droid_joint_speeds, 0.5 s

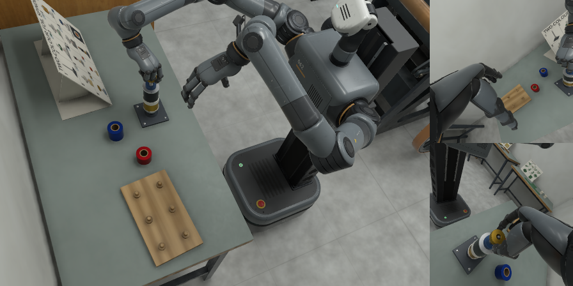R joints 98 63 -88 65 145 -93 -89, 602 -247 1007, 0 1 -100, -38 93 1, 18, tips 17 23 124, 26 69 125, 6 45 63, -14 42 56. L joints 110 49 -54 80 -101 102 -128, 534 13 1235, 0 0 -100, -100 0 0, 96, tips 17 13 122, 29 -106 123, 6 -107 125, -18 -107 121. Torso joints 560. Base. Camera 880 560 2058, -31 -40 -86, -90 41 14

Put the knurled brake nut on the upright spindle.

[-0.05, 0.01, 0.00, 0.04, -0.02, 0.05, -0.02, 0.97, 0.000, 0.000, 0.000, 0.000, 0.000, 0.000, 0.000, 0.000, 0.000, 0.000, 0.000, 0.000, 0.00, 0.00, 0.00, 0.00, 0.00, 0.00, 0.00, 0.00, 0.000, 0.000, 0.000, 0.000, 0.000, 0.000, 0.000, 0.000, 0.000, 0.000, 0.000, 0.000, 0.000, 0.000, 0.000, 0.000]
